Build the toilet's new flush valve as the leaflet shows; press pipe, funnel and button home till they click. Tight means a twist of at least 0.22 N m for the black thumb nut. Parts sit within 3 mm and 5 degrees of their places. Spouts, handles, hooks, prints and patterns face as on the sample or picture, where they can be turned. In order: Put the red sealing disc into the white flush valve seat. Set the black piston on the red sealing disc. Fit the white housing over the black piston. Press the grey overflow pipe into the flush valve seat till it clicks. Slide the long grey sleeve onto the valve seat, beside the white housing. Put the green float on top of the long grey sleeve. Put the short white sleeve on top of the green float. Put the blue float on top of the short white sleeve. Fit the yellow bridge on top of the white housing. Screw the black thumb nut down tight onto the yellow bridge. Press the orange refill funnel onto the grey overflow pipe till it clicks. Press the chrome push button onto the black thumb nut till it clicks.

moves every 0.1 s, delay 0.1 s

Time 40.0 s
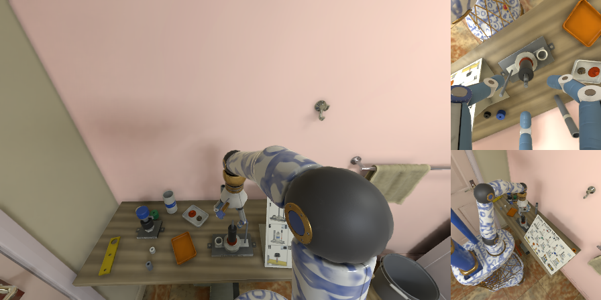C533 R505639349499600498448501585069t500458647i536521647m463521647e527540281

B500536500
B500542500
B500545501
B500545501
B500542500
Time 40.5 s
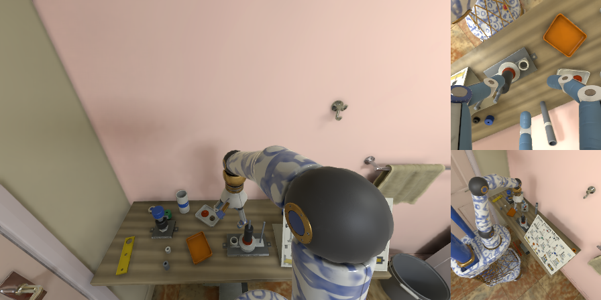C533 R505639349499600498448501585069t500458647i536521647m463521647e528540281

B500536500
B499528500
B499517500
hold
hold
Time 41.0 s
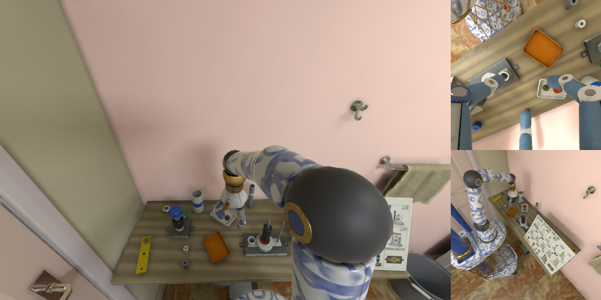C533 R506639350499600498448501585069t500458647i536521647m463521647e528540282

hold
hold
hold
hold
R496494504
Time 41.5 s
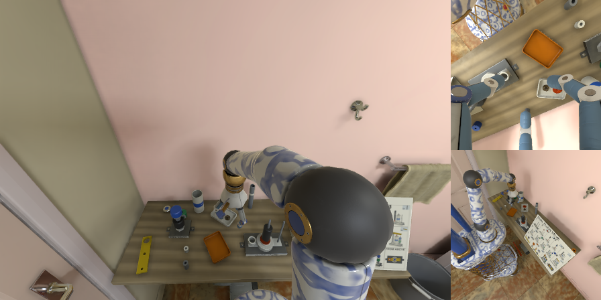C533 R505639349499600498448501585069t500458647i536521647m463521647e528540282

R491490510500502500500
R482493520501505500500
R473499529501508500500t500498500i502501500m499501500
R468506535501510500500
R467512537502512501500
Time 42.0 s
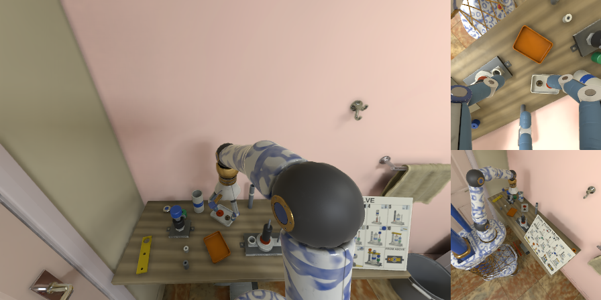C533 R498636357499600499454501589069t500457647i537521647m463521647e524542288

R468517537502513501500
R468520537503514501500
R468521537503514500500
R468520536503514500500
R467517537503513501500
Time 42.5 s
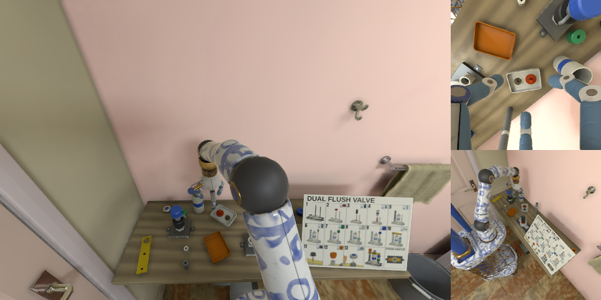C533 R481645376499600501475498597072t500456647i538522647m462522647e511554305

R467515537503512501500
R470512534502510500500
R475511529502508500500
R482510521502505501500
R490509512
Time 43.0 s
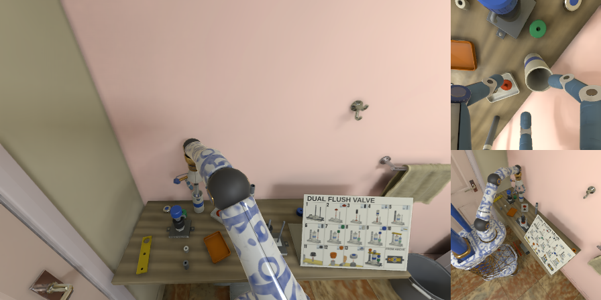C533 R465652394500600504495496600072t500456647i538522647m462522647e500573320

R496505505501501500500
hold
hold
hold
R499505501
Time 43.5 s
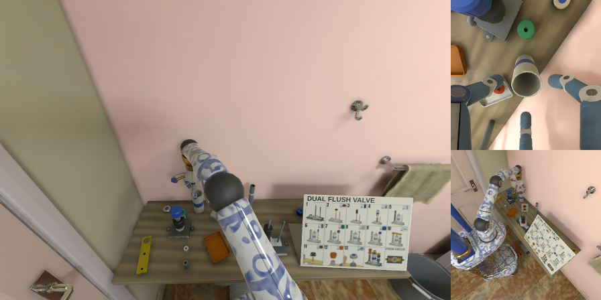C533 R462655397500600505498495600072t500456647i538522647m462522647e498578322

R499510502
R499519501
R500524500
R500521500
R500515500
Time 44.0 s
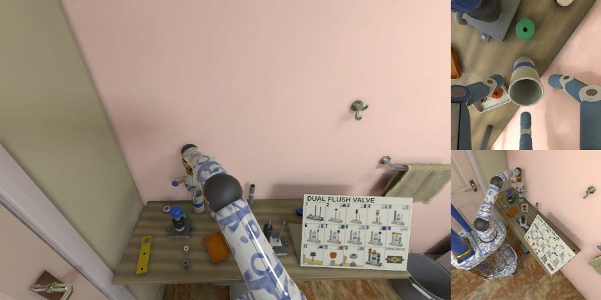C533 R462662397500600505498495600072t500456647i538522647m462522647e497580323

hold
R500502500
hold
Rt500506500i496497500m504498500
hold
Rt500506500i496497500m504498500
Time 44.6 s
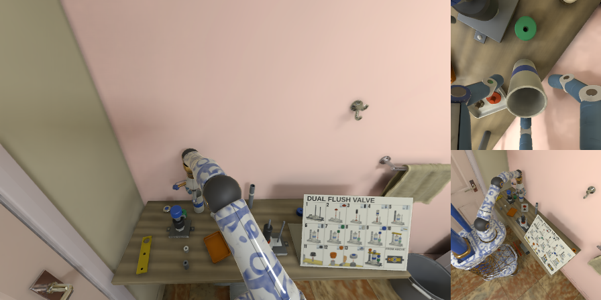C533 R462666398500600505497495600070t500457647i537522647m463521647e497582324

Rt500506500i495498500m504497500
Rt500506500i495498500m504497500
Rt500506500i495498500m504497500
Rt500506500i496497500m505498500
Rt500502500i496497500m505498500
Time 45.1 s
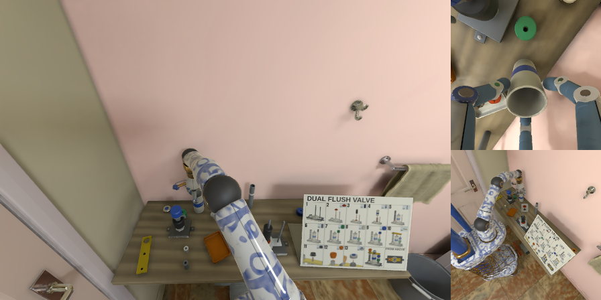C533 R462666398500600505497495600053t500467647i530518647m469517647e497581324

Rt500503499i498499499m502499499
Rt500507497i492495497m507495497
Rt500513496i486492495m513491495
Rt500515494i482490493m517489493
Rt500514495
Ri484490494m517490494
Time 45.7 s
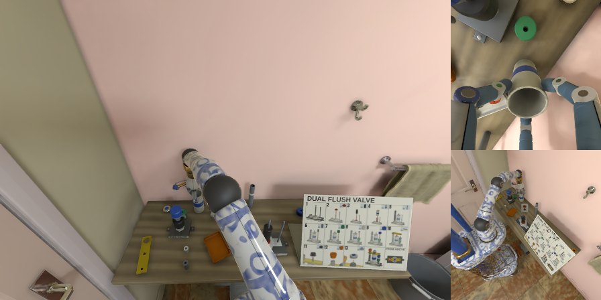C533 R462666398500600505497495600049t500470647i528517646m471517646e497582324

hold
hold
hold
R504492497500503500500
R510483494500507500500
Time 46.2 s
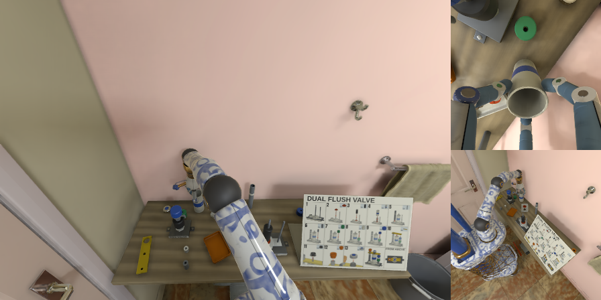C533 R462666398500600505497495600048t500470646i528517646m471517646e497581324

R520475488500513500500
R530471482500519500500
R537470477500524500500
R540470475500528500500
R541470475499530500500
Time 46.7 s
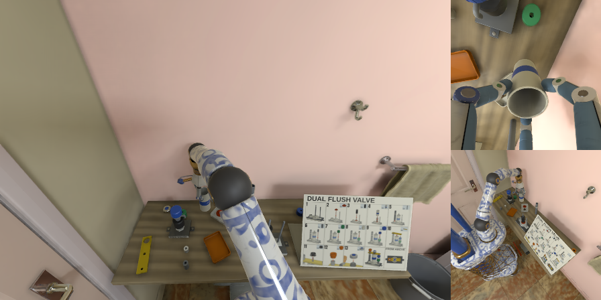C533 R474654391501600506524494597048t500470646i528517646m471517646e502566315

R541470475499531500500
R541470475499533499500
R540469475499534499500
R539469476499534499500
R540468476500533500500
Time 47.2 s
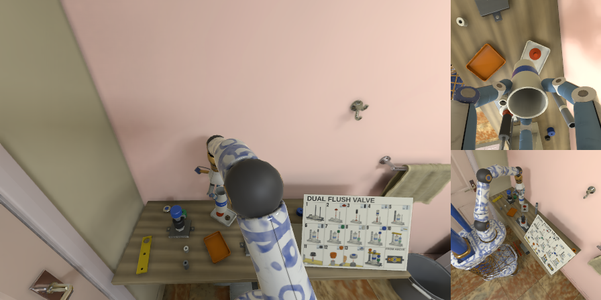C533 R495639378503600504573495568048t500470646i528517646m471517646e511551300

R540469476500533499500
R541469477499533499500i483490494m516489494
R542471477499533499500
R543473477499532500500
R545476476499530500500
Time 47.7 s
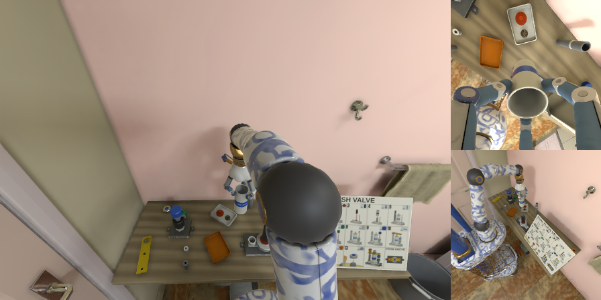C533 R516623365505600501599495516048t500470646i528517646m471517646e522542286

R545479476499527499500
R542486476499523499500
R536494477499519499500
R525502484500512499500
R514507491500505499500
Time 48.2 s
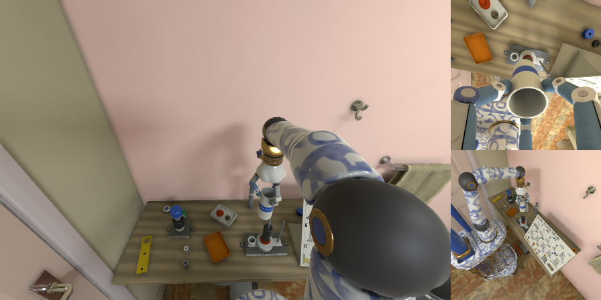C533 R537615353504600499596496471048t500470646i528517646m471517646e533538274

R505506496
hold
hold
R500499500
R500501500
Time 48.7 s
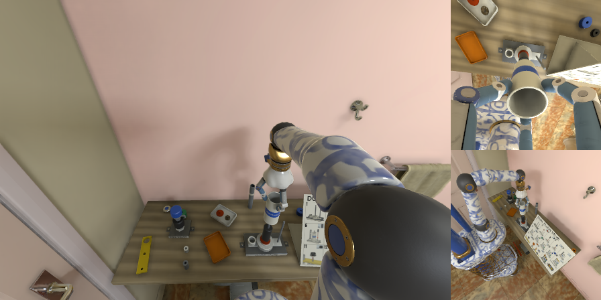C533 R541617351505600499594495467048t500470646i528517646m471517646e535537272

R500508500
R500516500
R500525500
R500531500
R500533500
